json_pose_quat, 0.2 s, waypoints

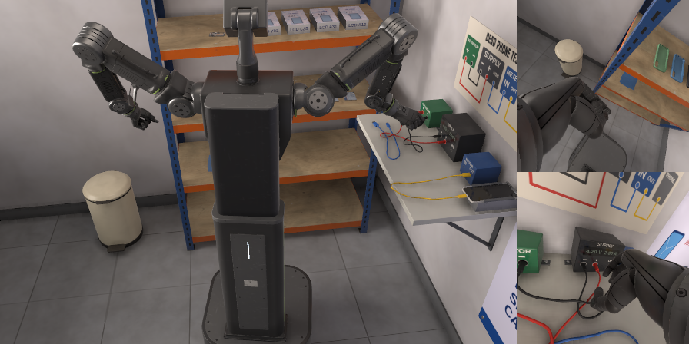R 315 -573 88, 27 -37 -89, -44 -87 23, 13, tips 14 21 91, 14 57 92, 5 37 63, -9 33 56, -18 33 50. L 273 393 113, 25 -78 -57, -52 -60 60, 0, tips 18 -37 68, 15 -40 105, 5 -37 63, -8 -33 56, -19 -32 50. Base. Camera -1220 -173 1026, 79 10 -60, 9 -99 -4
{"right": {"position": [0.315, -0.573, 0.088], "rotation": [0.159, 0.950, -0.203, 0.174], "gripper": 0.013, "thumb": [0.014, 0.021, 0.091], "index": [0.014, 0.057, 0.092], "middle": [0.005, 0.037, 0.063], "ring": [-0.009, 0.033, 0.056], "little": [-0.018, 0.033, 0.050]}, "left": {"position": [0.273, 0.393, 0.113], "rotation": [0.400, 0.865, -0.195, 0.234], "gripper": 0.000, "thumb": [0.018, -0.037, 0.068], "index": [0.015, -0.040, 0.105], "middle": [0.005, -0.037, 0.063], "ring": [-0.008, -0.033, 0.056], "little": [-0.019, -0.032, 0.050]}, "base": [0.000, 0.000, 0.000]}

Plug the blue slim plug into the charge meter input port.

{"right": {"position": [0.348, -0.558, 0.082], "rotation": [0.108, 0.976, -0.140, 0.126], "thumb": [0.014, 0.022, 0.090], "index": [0.014, 0.057, 0.091], "ring": [-0.009, 0.034, 0.056]}, "left": {"ring": [-0.008, -0.034, 0.056], "little": [-0.019, -0.032, 0.051]}}
